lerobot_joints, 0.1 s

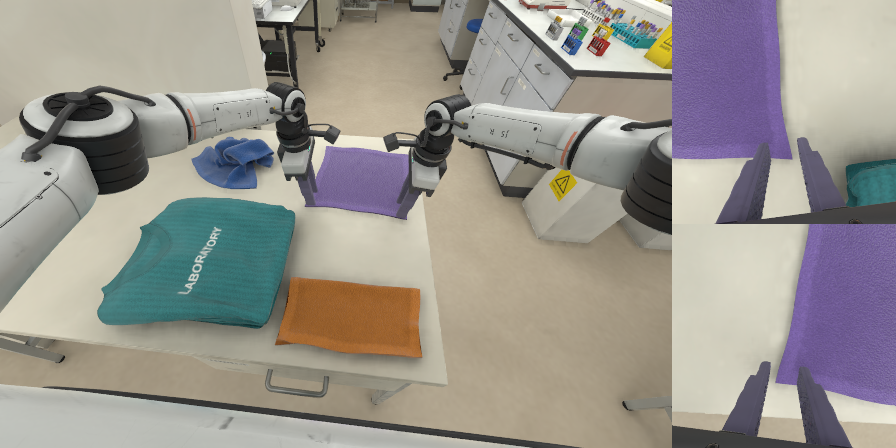R joints 87 15 -107 53 -79 67 -51, 612 -117 867, 7 11 -99, 100 -5 6, 33. L joints 86 12 -108 45 -76 68 -59, 631 122 867, 7 -11 -99, -100 -1 -7, 33. Torso joints 403. Base. Head 6 52. Camera 145 8 1365, 62 6 -78, 10 -100 0
{"right_j1.pos": 87.0, "right_j2.pos": 15.1, "right_j3.pos": -107.5, "right_j4.pos": 53.4, "right_j5.pos": -78.6, "right_j6.pos": 66.9, "right_j7.pos": -50.7, "right_grip.pos": 25, "left_j1.pos": 86.2, "left_j2.pos": 11.8, "left_j3.pos": -107.7, "left_j4.pos": 44.6, "left_j5.pos": -75.9, "left_j6.pos": 67.8, "left_j7.pos": -59.1, "left_grip.pos": 26, "t1.pos": 402.5, "forward.pos": 0.0, "left.pos": 0.0, "turn_left.pos": 0.0, "pan.pos": 5.7, "tilt.pos": 51.6}

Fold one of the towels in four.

{"right_j1.pos": 86.7, "right_j2.pos": 15.0, "right_j3.pos": -107.5, "right_j4.pos": 53.2, "right_j5.pos": -78.8, "right_j6.pos": 66.6, "right_j7.pos": -50.7, "right_grip.pos": 25, "left_j1.pos": 85.8, "left_j2.pos": 11.5, "left_j3.pos": -107.6, "left_j4.pos": 43.8, "left_j5.pos": -75.9, "left_j6.pos": 67.6, "left_j7.pos": -59.5, "left_grip.pos": 26, "t1.pos": 402.5, "forward.pos": 0.0, "left.pos": 0.0, "turn_left.pos": 0.0, "pan.pos": 5.7, "tilt.pos": 51.6}
